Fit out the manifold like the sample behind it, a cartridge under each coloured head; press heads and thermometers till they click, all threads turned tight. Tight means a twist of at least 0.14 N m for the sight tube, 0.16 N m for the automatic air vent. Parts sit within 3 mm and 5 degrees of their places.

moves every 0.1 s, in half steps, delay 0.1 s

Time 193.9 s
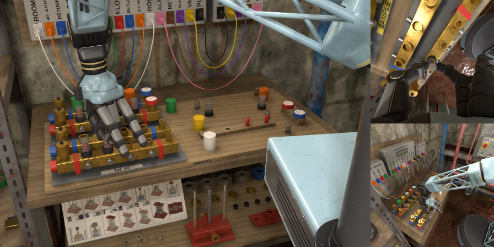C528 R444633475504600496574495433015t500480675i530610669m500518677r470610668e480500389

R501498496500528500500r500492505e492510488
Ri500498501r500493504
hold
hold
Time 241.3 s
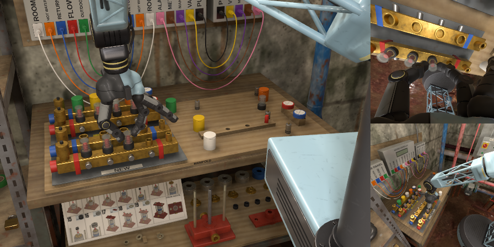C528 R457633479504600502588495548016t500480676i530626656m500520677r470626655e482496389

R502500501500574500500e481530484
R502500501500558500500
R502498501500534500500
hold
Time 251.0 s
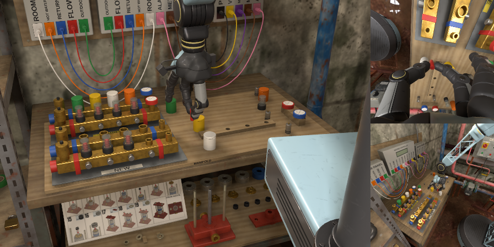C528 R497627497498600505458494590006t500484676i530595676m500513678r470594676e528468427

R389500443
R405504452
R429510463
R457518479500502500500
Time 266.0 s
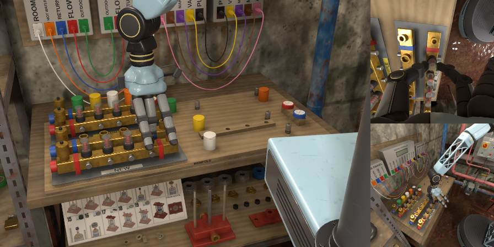C528 R470632483501600494525494403014t500481675i530626655m500519677r470626655e544482450

R505502498500602500500e467478463
R503502497500602500500
R503502497500604500500
R503502497500604500500
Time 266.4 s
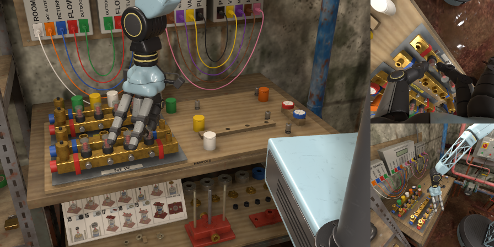C528 R471632483497600495449494414014t500481675i530626655m500519677r470626655e537477443

R501502496500602500500
R501502496500602500500
R501502496500602500500
R500502496500602500500e447492449
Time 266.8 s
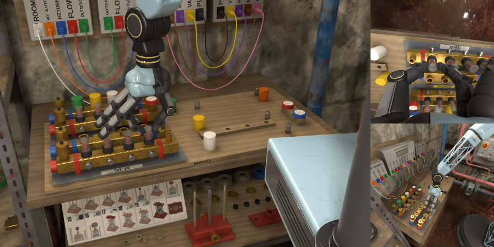C528 R471632483494600498403494475014t500481675i530626655m500519677r470626655e530474435

R500502496500604500500
R499502497500604500500
R499502497498602499500
R499502497498598499500
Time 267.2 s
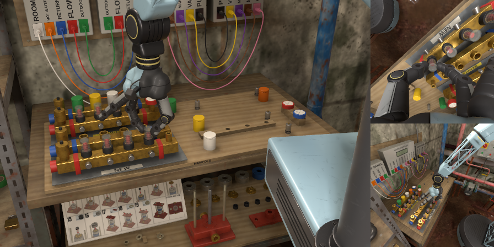C528 R471632483494600503414494550014t500481675i530626655m500519677r470626655e519473424

R498502499501598498500
R498502499501598498500
R498502499500598500500e443522447
R498502499500598500500
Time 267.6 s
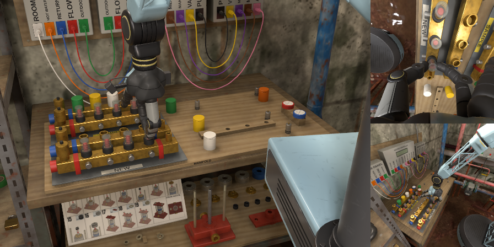C528 R471632483498600505471495596014t500481675i530626655m500519677r470626655e509475414

R497500501500598500500
R497502501500598500500
R499502502500596500500
R499500502500594500500
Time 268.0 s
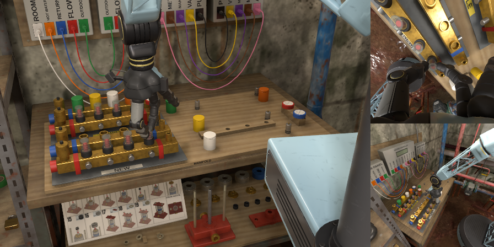C528 R470633483501600505544495590014t500481675i530626655m500519677r470626655e498480404

R499502502500592500500
R501502503500592500500e461538469
R501500503498594499500
R501500503498594499500
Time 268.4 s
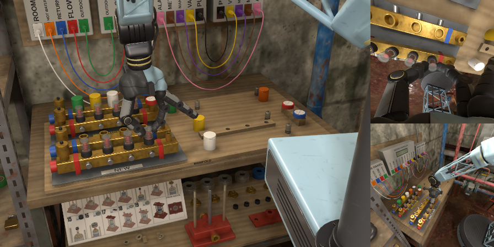C528 R470633483504600503592495539014t500481675i530626655m500519677r470626655e490487397

R501502503500594500500
R503502503500592500500
R504500501500592500500e476534484
R504500501500594500500
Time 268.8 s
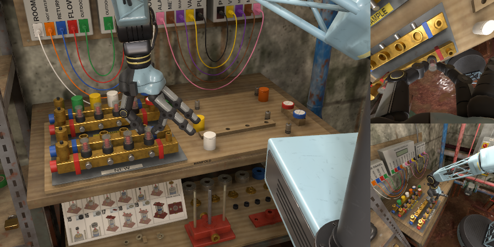C528 R470633484505600498595495469014t500481675i530626655m500519677r470626655e484495393

R504500501500594500500
R504502501499582502500
R504500500499564502500e488518491
R504500500500540500500
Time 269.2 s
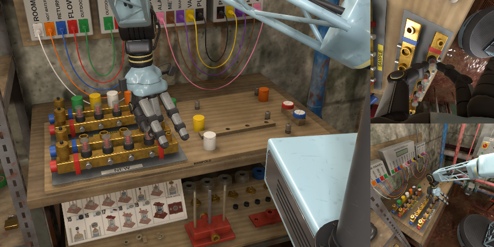C528 R470633484502600496554495416014t500481675i530626655m500519677r470626655e480500390

hold
hold
R503498499t500519492m500471487
R503496499t500509497m500486495
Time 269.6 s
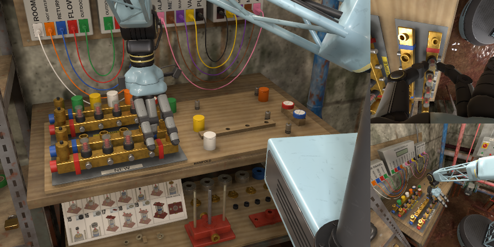C528 R471633484502600495537495407014t500481675i530626655m500519677r470626655e479502389

R503492499t500499500m500499500
R503490499500496500500m500501500
R503486499500476500500
R502484501500452500500t500501499m500500499
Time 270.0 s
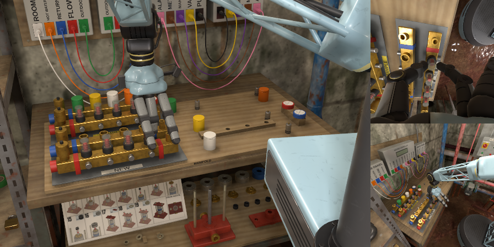C528 R471632484502600495540495409020t500477676i530626655m500521678r470626655e479502389

R500488500500430500500t500500499m500501499
R498496499500416500500t500499499m500502500e514476508
R498498499500412500500
R499500497500408500500t500499499m500501500
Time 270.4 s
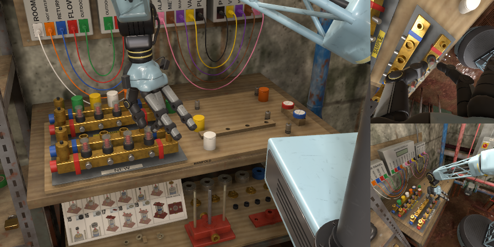C528 R471630484504600497583495444022t500477675i530626655m500522677r470626655e482496391

R500500500502406501500
R502500501502408501500t500498500i500499501m500501500r500499501e523470513
R499498497500408500500t500498501
R499498497500408500500t500498501
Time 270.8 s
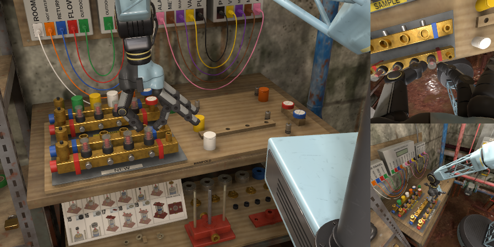C528 R470630484505600501599495511024t500476675i530626656m500523677r470626656e487490394

R502498501500408500500i500499501m500501501r500499501
R503500499500406500500
R499500497500406500500e534470524
R501498498500408500500
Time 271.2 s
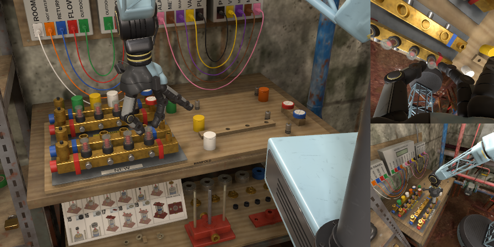C528 R470630483503600504567495574026t500474676i530625657m500524678r470625657e494482400

R503500499500408500500
R503500499500408500500
R501498498500406500500
R501498498499404502500
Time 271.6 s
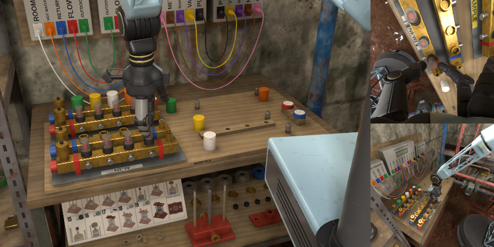C528 R470630483500600505502495600026t500474676i530625657m500524678r470625657e503477407

R502500501499404502500
R504500501500404500500e546486542
R503498499500402500500
R503498499500402500500
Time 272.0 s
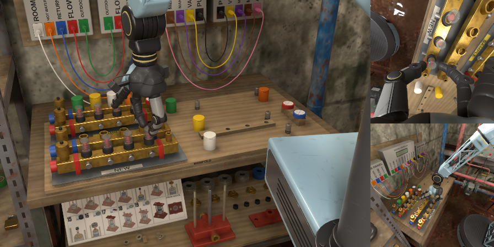C528 R470630483496600504434494575026t500474676i530625657m500524678r470625657e513472417

R504500501500400500500
R502500501500400500500
R502500501500400500500e544504546
R502500501498398499500
